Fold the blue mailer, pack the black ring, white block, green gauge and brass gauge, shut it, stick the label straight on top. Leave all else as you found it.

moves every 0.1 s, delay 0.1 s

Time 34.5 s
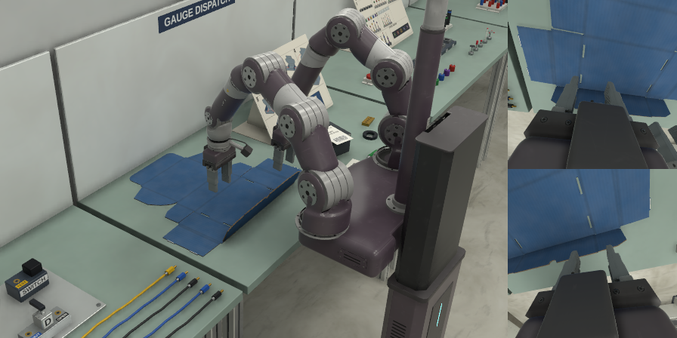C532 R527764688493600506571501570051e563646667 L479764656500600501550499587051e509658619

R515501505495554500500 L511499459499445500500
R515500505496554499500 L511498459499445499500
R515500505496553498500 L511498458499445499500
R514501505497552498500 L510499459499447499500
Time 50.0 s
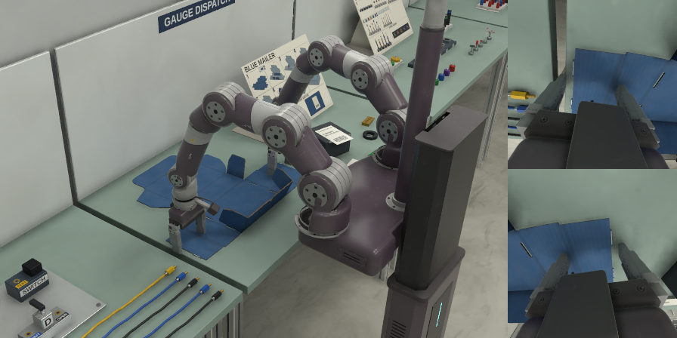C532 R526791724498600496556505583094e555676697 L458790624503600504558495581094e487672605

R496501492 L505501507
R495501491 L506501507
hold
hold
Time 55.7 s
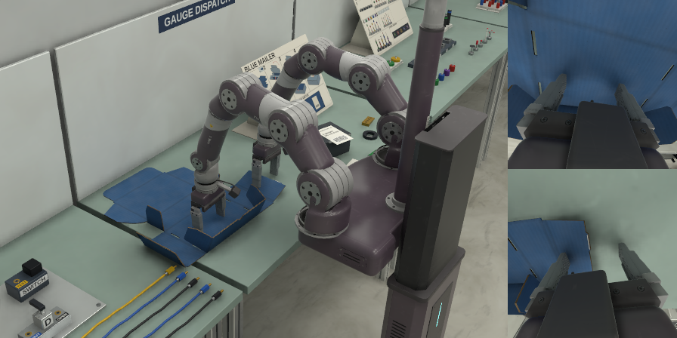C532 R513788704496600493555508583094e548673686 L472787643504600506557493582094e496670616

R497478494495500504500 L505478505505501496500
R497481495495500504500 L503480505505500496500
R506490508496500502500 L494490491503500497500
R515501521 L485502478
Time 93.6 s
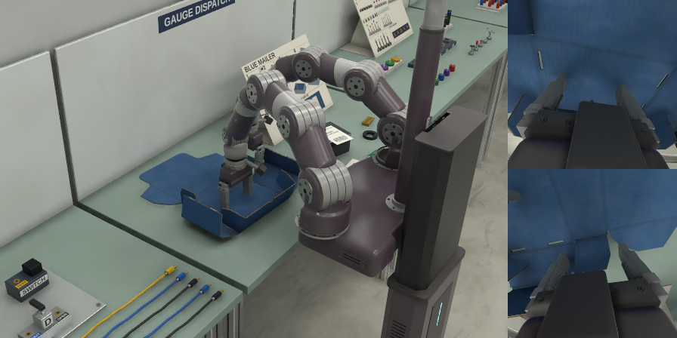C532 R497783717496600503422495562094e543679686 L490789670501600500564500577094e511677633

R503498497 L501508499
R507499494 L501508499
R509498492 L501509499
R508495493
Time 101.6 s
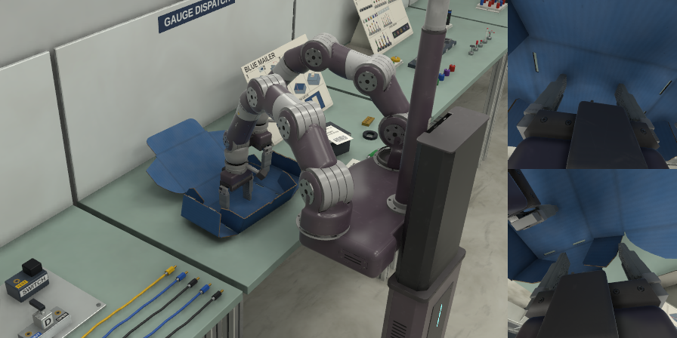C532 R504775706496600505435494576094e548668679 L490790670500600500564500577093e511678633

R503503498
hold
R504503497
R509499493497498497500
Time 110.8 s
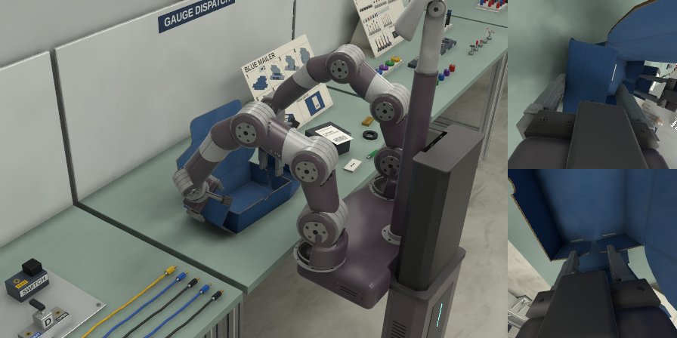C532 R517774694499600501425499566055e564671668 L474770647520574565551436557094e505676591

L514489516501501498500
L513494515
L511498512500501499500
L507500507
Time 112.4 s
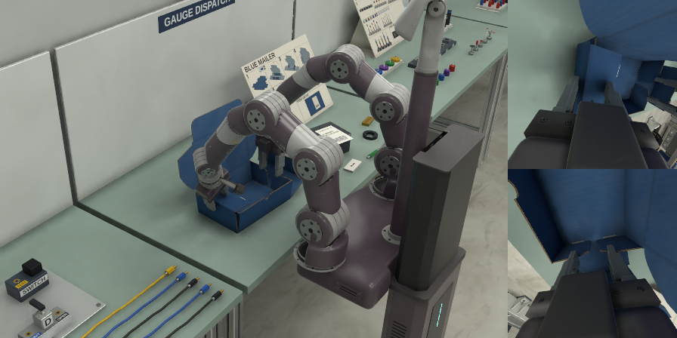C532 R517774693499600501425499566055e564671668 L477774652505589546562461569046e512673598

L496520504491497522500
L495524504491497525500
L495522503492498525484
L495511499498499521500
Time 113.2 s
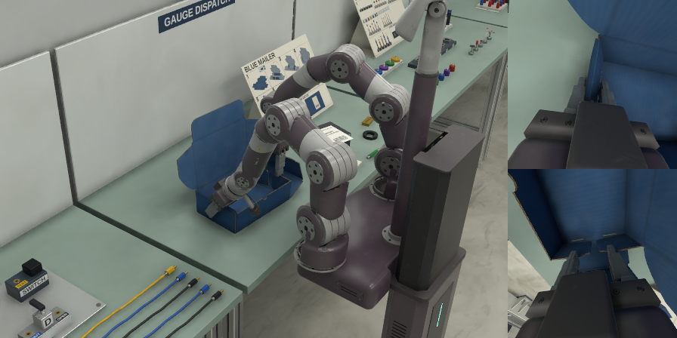C532 R517774694499600500425499566055e564671668 L473784653455579541567500575028e523680601

L496504497502500503500
hold
L498505498500500500472
hold
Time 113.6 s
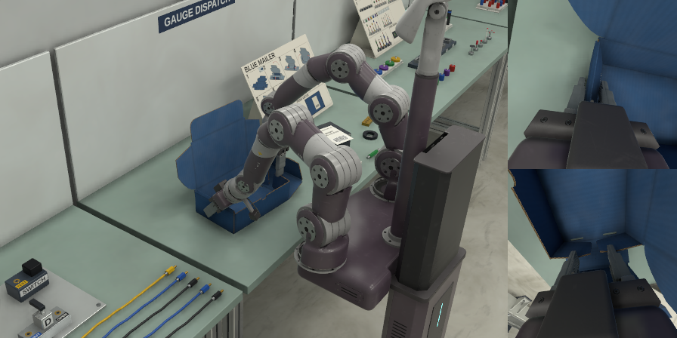C532 R518774694499600500425499566055e564671668 L472783653452576543567500575028e525682599

L498505498
hold
hold
hold
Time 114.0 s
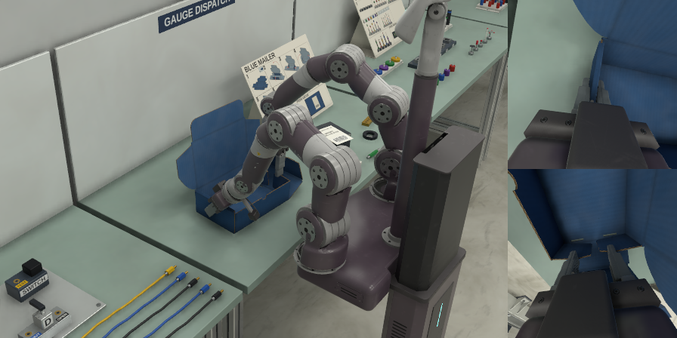C532 R517774694499600501425499566055e564671668 L472783653452576544567499574013e524682598

hold
hold
hold
hold
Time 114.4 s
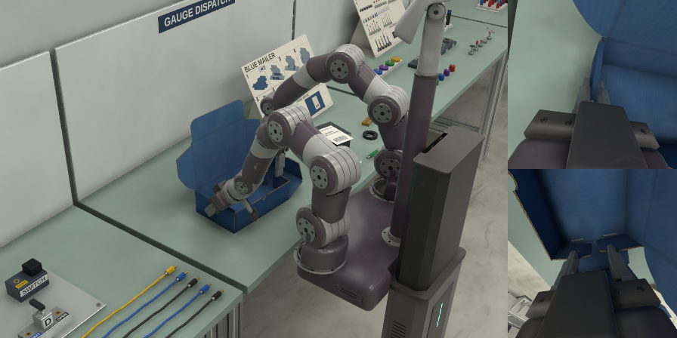C532 R517774694499600501425499566055e564671668 L472783653452576544567500574012e524682598

hold
hold
hold
hold
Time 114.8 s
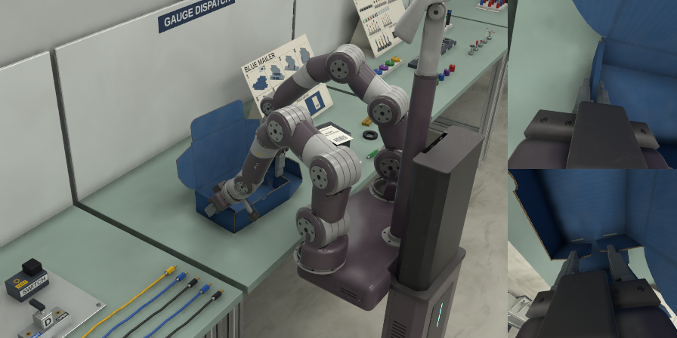C532 R517774694499600501425499566055e564671668 L472783653452576543567500574012e524682598

L500505500501499501510e497502504
Re497503501 L499505500501499501504e496502505
L499506500e496503505
L499507500e496504505
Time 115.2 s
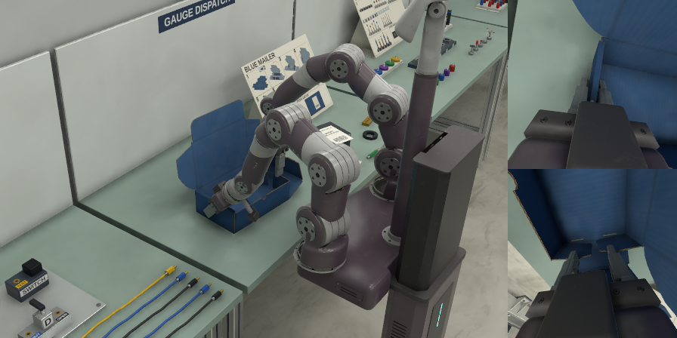C532 R517774694499600501425499566055e564671668 L472784653452576544567500574016e523682599

L499509500
L499510500
L499510499
L499510499
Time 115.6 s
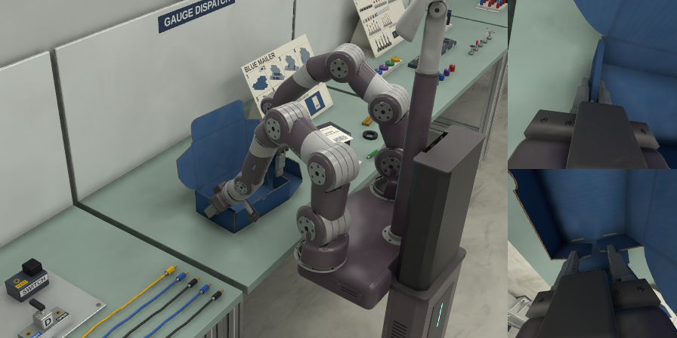C532 R517774694499600501425499566055e564671669 L472784653452576543567500574016e523682600

L499511499
hold
hold
L499508500
L499506500501500502484
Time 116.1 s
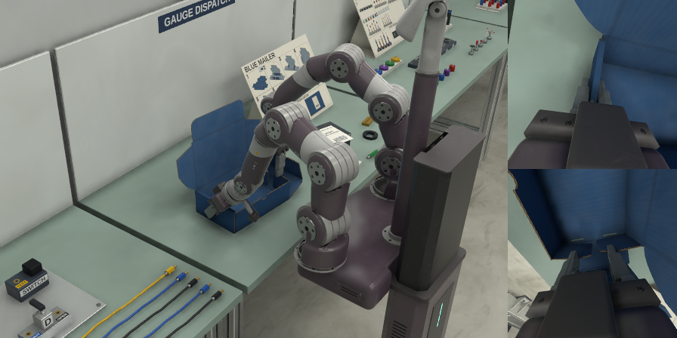C532 R518774694499600501425499566055e564671669 L472785653453577543567500574016e523682600

hold
L499506500
hold
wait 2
L499506500502499502510
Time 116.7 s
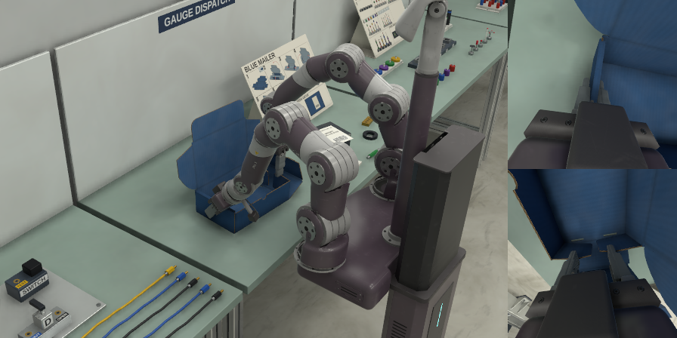C532 R518774694499600501425499566055e564671669 L472784653453577543567500574013e523681600

L499507500
L499508500
L499510500
L499512500
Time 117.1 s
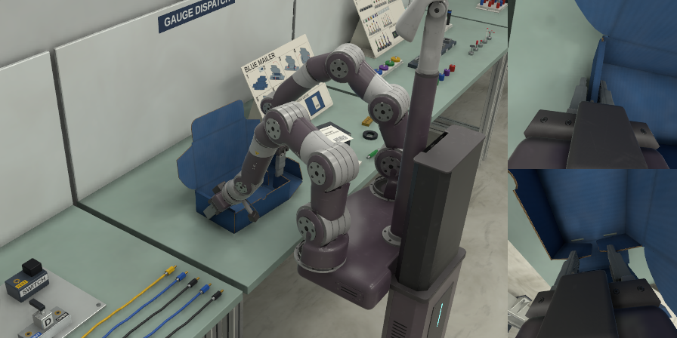C532 R518774694499600501425499566055e564671669 L472784653452577543567500574023e523682600

L499513500501500502491
L499514500
L499515500
hold
hold
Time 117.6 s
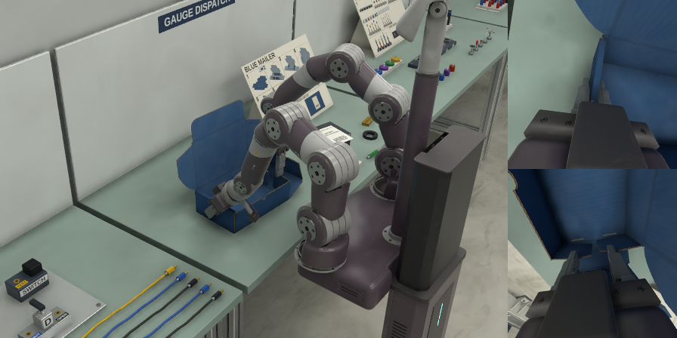C532 R518774694499600501425499566055e563671669 L472785653453577543567500574014e522682600

L498511499
L498507499501499502493
L498506499502499503493
L498506500502499503493
L498505500502499503494
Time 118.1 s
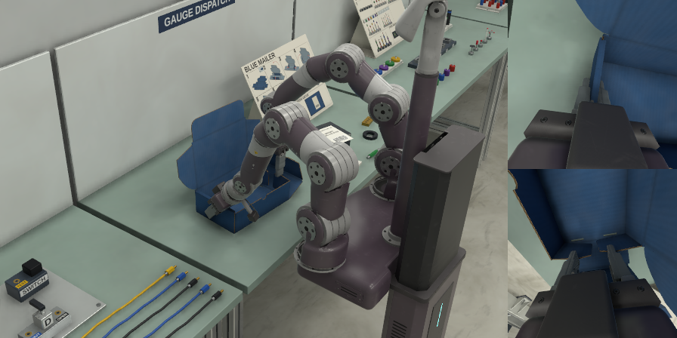C532 R518774694499600500425499566055e564671668 L472785652454578542567500574013e523681600

L498505500502499503494
hold
L498506500503499503510
L498507500
L498508500
L498511500
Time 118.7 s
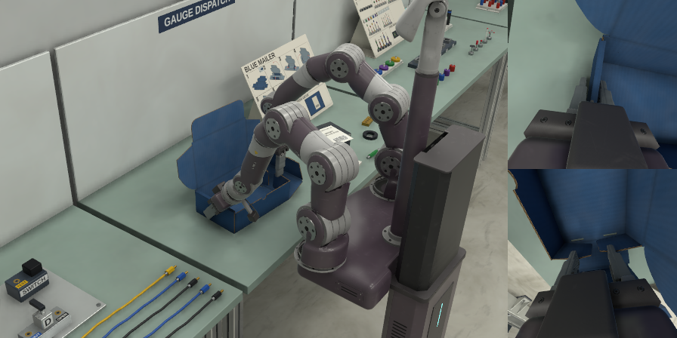C532 R518774694499600500425499566055e564671669 L472785652453577543567500574023e523682600

L498513499
L498514499501500502491
L499515499
L498516500
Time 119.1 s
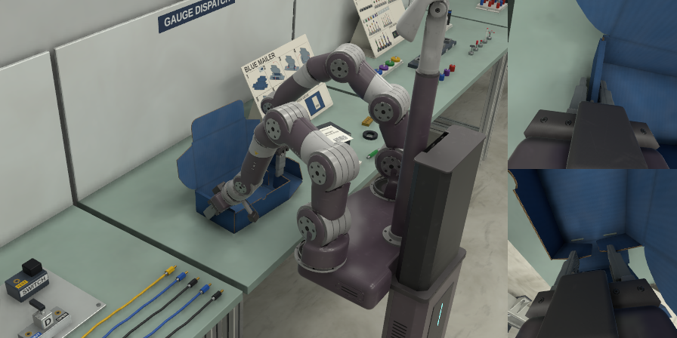C532 R518774694499600501425499566055e564671669 L472785652453577543567499574014e522682600

L498516499
hold
L498516499502499503497
L498516499502499503509
L498516499502499503490
L498516499502499503509
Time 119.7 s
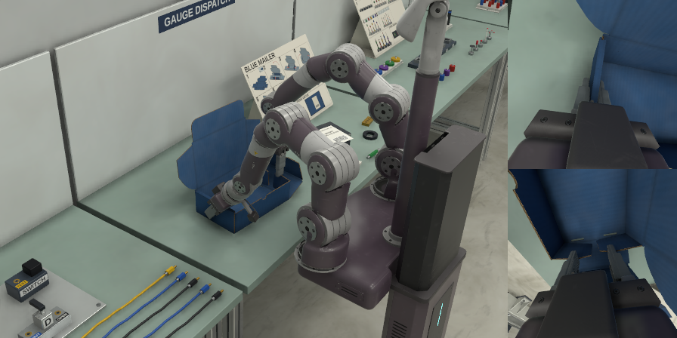C532 R518774694499600501425499566055e563671669 L472785652454578543567499574014e522682600

L498516499502499503490
hold
hold
L498511499502499504510
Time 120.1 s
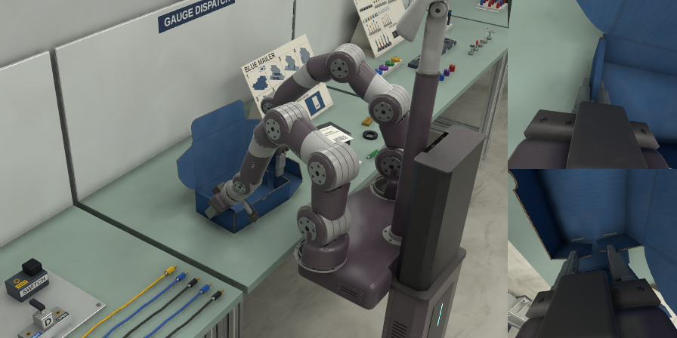C532 R518774694499600501425499566055e564671669 L472785652454578543567499574013e522682600

L498507499502499504503
hold
L498510500
L498512500
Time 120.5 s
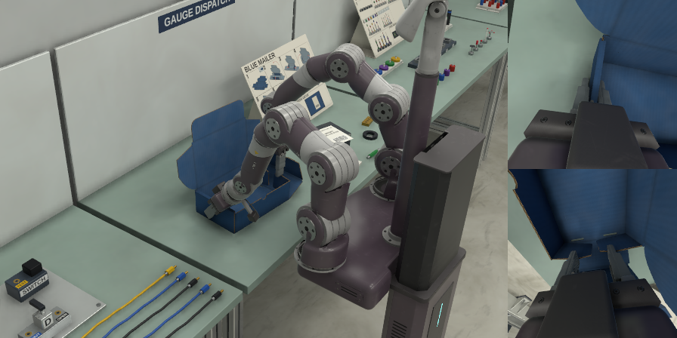C532 R518774694499600501425499566055e564671669 L472785652453577543567500574016e522682600

L498513500
L498514499
L498515499
hold
L498516500
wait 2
L498510499
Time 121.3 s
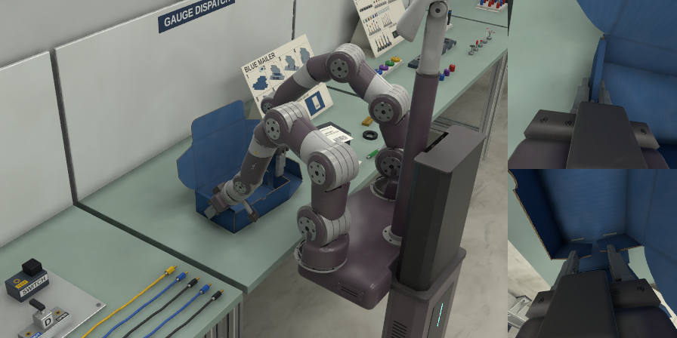C532 R518774694499600501425499566055e564671669 L472785652454578543567499574016e522682600

L497506499502499503484
L497506499
L497506500
hold
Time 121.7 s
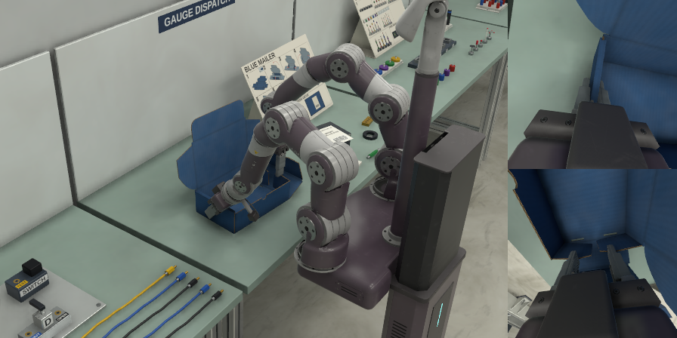C532 R518774694499600500425499566055e564671669 L472785652454578542567500574013e522681600

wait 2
L497506500503500503510
L497507500
L497509499
L498511499
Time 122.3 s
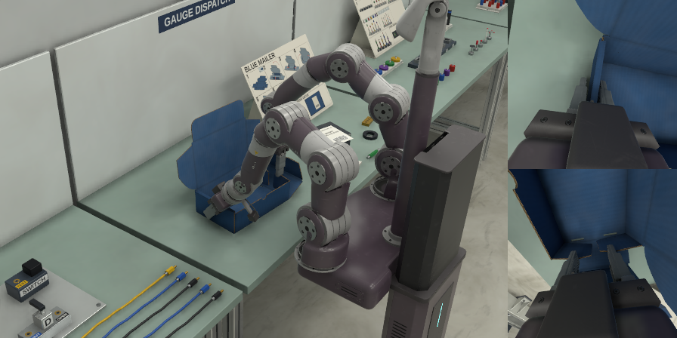C532 R518774694499600500425499566055e564671669 L472785652453577543567500574023e522681600

L498513499
L498514499501500502491
L498515499
L498516499
hold
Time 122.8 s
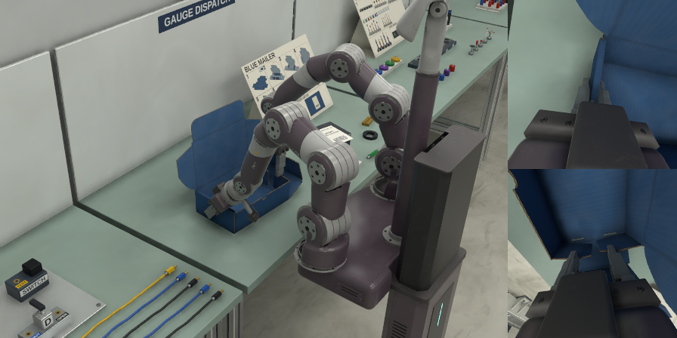C532 R518774694499600501425499566055e563671669 L472785652453577543567499574014e522682600

hold
L497511499
L497507499502499503493
L497506499502499504493
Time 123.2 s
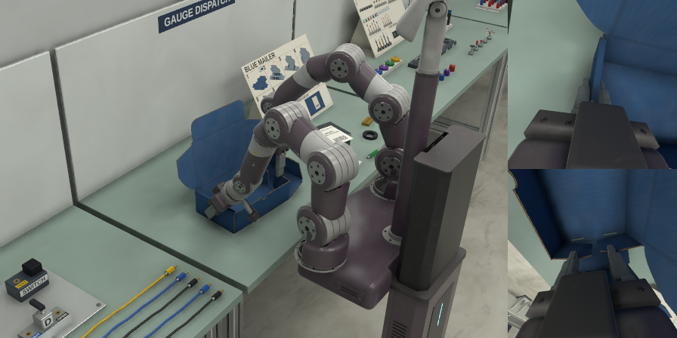C532 R518774694499600500425499566055e564671669 L472785652454578542567500574014e522682600

L497506499502500504493
L497506500503500503494
L497506500503499503494
hold
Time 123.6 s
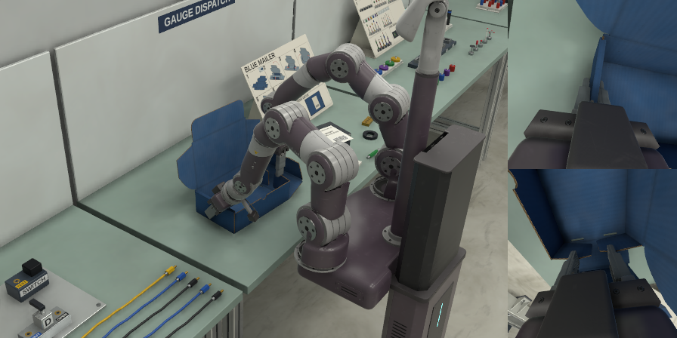C532 R518774694499600500425499566055e564671669 L472785652454578542567500574013e522681600

L497506499503499503510
L497507499
L498509499502500503500
L498512499
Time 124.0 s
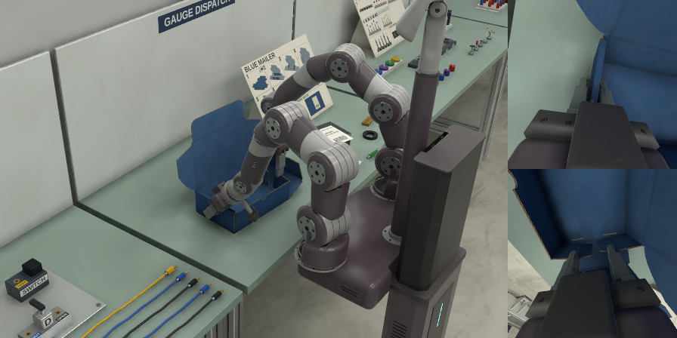C532 R518774694499600500425499566055e564671669 L472785652453577542567500575023e522681600

L498514499
L498515499502500502491
L498516499
hold
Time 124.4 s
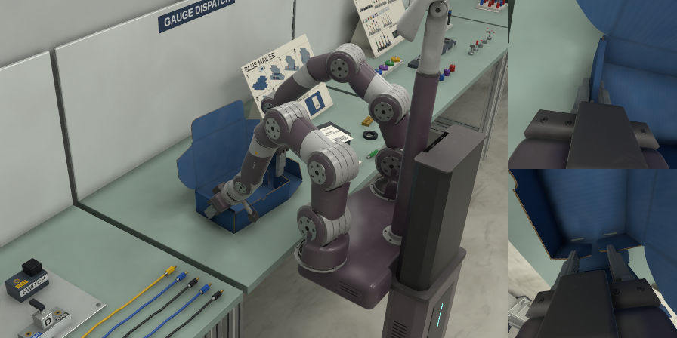C532 R518774694499600501425499566055e564671669 L472785652453577543567499574015e522682600

L498517499
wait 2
L497513499
L497510499502499503497
L497507499502499504509
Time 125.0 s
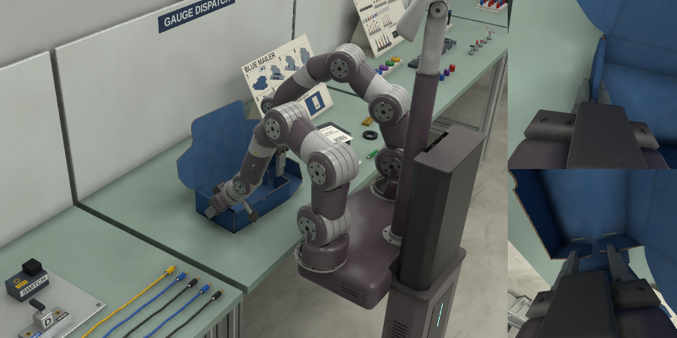C532 R518774694499600500425499566055e564671669 L472785652454578543567499574014e522682600

L497505499502499504506
L497505499502499503506
hold
hold
